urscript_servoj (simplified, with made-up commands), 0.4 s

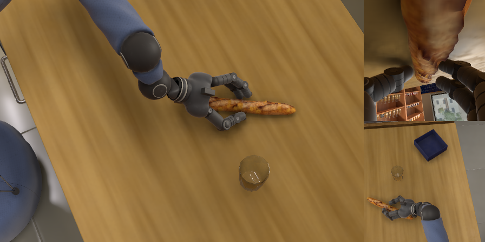R joints 94 -19 90 121 61 -43 141, 731 -689 24, 64 -49 -60, 71 68 20, 35, tips 0 -28 175, 15 29 178, -15 29 178. Torso joints 531. Camera 224 -1089 1454, 24 30 -92, 76 -65 -2
servoj([1.6400, -0.3237, 1.5724, 2.1046, 1.0629, -0.7574, 2.4532])
rq_move(196)
set_thumb([0.000, -0.028, 0.175])
set_index([0.015, 0.029, 0.178])
set_middle([-0.015, 0.029, 0.178])
set_torso([0.531])

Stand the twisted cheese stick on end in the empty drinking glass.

servoj([1.6392, -0.3233, 1.5728, 2.1033, 1.0620, -0.7569, 2.4547])
rq_move(214)
set_thumb([0.000, -0.025, 0.177])
set_index([0.015, 0.023, 0.178])
set_middle([-0.015, 0.023, 0.178])
